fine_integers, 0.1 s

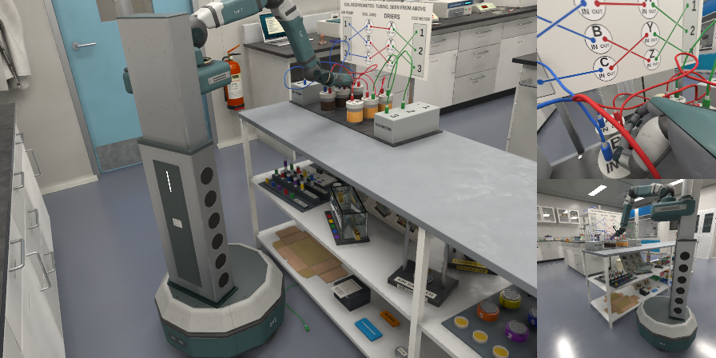R 717 -254 910, 75 25 -62, 36 -93 6, 1, tips 19 35 106, 19 57 108, 7 45 63. Base. Camera -1048 -1130 1437, 71 55 -44, 58 -81 -8
71717,-25396,91035,-26804,-5346,-13177,117,1912,3477,10581,1942,5681,10818,674,4507,6301,0,0,0

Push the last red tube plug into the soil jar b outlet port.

71120,-25301,89994,-27246,-6170,-12216,41,1968,5076,9769,2154,4077,9842,676,4483,6340,-9,0,1
